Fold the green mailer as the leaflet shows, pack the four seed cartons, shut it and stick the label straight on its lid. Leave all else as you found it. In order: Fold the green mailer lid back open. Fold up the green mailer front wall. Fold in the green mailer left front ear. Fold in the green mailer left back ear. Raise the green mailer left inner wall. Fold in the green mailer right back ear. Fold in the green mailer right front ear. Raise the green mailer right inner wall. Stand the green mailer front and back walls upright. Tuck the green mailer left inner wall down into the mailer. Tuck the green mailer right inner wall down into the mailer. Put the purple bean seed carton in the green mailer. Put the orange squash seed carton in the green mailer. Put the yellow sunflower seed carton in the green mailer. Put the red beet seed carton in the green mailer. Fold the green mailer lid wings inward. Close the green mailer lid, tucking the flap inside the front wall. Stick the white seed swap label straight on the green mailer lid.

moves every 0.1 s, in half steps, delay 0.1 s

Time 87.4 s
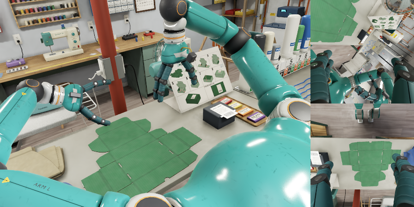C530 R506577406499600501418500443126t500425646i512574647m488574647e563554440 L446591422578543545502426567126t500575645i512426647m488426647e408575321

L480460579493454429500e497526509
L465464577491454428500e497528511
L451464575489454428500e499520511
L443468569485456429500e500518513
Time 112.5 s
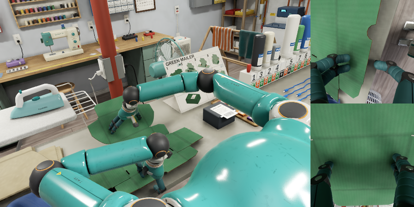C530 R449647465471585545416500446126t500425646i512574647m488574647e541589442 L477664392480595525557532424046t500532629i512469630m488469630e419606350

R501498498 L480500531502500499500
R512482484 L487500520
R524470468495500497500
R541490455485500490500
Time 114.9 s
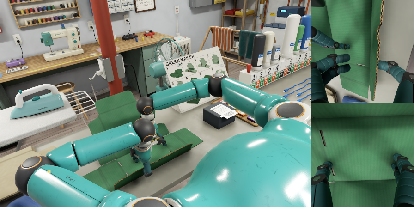C530 R476665436497600503415499447126t500423645i512575646m488574646e552598447 L468653407483592536539540417049t500535630i512469630m488469630e416598346

L474496547526516511500t500494498
Ri500498501 L471508548528510510500
Rt500504502 L473516543530506510500e490522482
Rt500505502m500499501 L477522534528502510500t500496499e494524487
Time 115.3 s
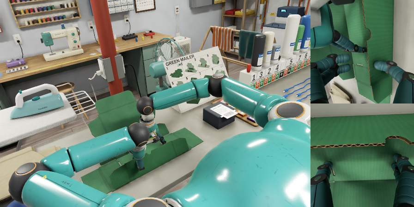C530 R476665436497600503415499447126t500424645i512575646m488575646e552598447 L463653417481582555526558423046t500532628i512469630m488469630e413599342

L487514520516500506500
Ri500497501m500498501 L496504507t500497500
R502520499 L505496494491500497500t500498502
Rt500505502 L513488481479498494500
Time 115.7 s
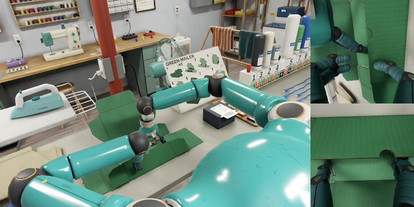C530 R476665436497600503415499447126t500424645i512575646m488575647e552598447 L461654419479576562524565428044t500530627i512469630m488469630e413602341

L518488470474496491500
Rt500506503i500497502 L522494462472492490500t500500501
Rm500498500 L525500457472486490500t500501502
Rt500507503 L524508455474482489500t500502501
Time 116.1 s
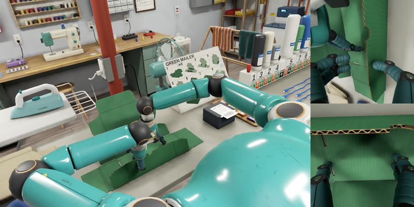C530 R476665436497600503415499447126t500424645i512575646m488574647e552598447 L465652412482587546531549419043t500529629i512469630m488469630e414598343

L524520453480478489500t500502501e511502517
Ri500496501 L522528454485474492500t500502501
L514518471491482497500t500502500
Rt500507502 L505506490
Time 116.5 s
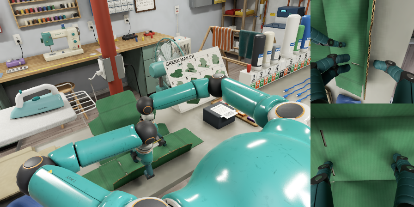C530 R476665436497600503415499447126t500424645i512575646m488574646e552598447 L470656402482593531548536420045t500531630i512469630m488469630e416599347

hold
Rm500498501
Rt500508503i500495502
hold
L499502502
Rt500509503 L497502503
Rt500509504i500495503
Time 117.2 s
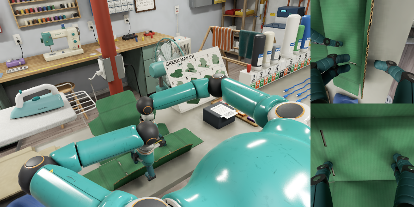C530 R476666436497600503415499447126t500424645i512575646m488574646e552598447 L471656401482594530548535420046t500532630i512469630m488469630e416599347

Ri500494503
Rt500509504m500498502
hold
Rt500509503 L501496498500504500500t500504506i500491512m500491512
